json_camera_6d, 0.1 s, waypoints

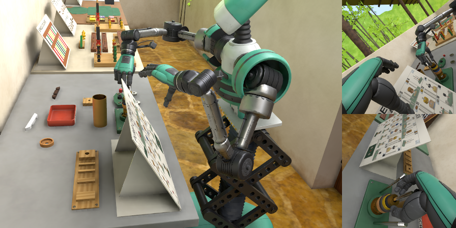R -180 -109 1386, -6 89 46, -10 45 -89, 31, tips 15 24 124, 24 70 125, 7 70 125, -10 40 66, -22 39 59. L -44 -82 1061, -46 48 75, 49 84 -23, 96, tips 15 12 123, 21 -106 124, 4 -106 125, -13 -107 122, -28 -104 102. Base. Camera 1536, 7 -89 -46
{"right": {"position": [-0.180, -0.109, 1.386], "rotation": [0.993, 0.101, -0.066, -0.104, 0.449, -0.888], "gripper": 0.031, "thumb": [0.015, 0.024, 0.124], "index": [0.024, 0.070, 0.125], "middle": [0.007, 0.070, 0.125], "ring": [-0.010, 0.040, 0.066], "little": [-0.022, 0.039, 0.059]}, "left": {"position": [-0.044, -0.082, 1.061], "rotation": [0.741, -0.264, 0.617, 0.493, 0.839, -0.232], "gripper": 0.096, "thumb": [0.015, 0.012, 0.123], "index": [0.021, -0.106, 0.124], "middle": [0.004, -0.106, 0.125], "ring": [-0.013, -0.107, 0.122], "little": [-0.028, -0.104, 0.102]}, "base": [0.000, 0.000, 0.000]}

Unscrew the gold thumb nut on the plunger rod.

{"right": {"position": [-0.180, -0.111, 1.384], "rotation": [0.941, 0.203, -0.269, -0.332, 0.417, -0.846], "gripper": 0.031, "thumb": [0.015, 0.023, 0.124], "index": [0.024, 0.070, 0.125], "middle": [0.007, 0.070, 0.125], "ring": [-0.010, 0.040, 0.065], "little": [-0.021, 0.039, 0.059]}, "left": {"position": [-0.044, -0.082, 1.061], "rotation": [0.741, -0.264, 0.617, 0.493, 0.839, -0.232], "gripper": 0.096, "thumb": [0.015, 0.012, 0.123], "index": [0.021, -0.106, 0.124], "middle": [0.004, -0.106, 0.125], "ring": [-0.013, -0.107, 0.122], "little": [-0.028, -0.104, 0.102]}, "base": [0.000, 0.000, 0.000]}
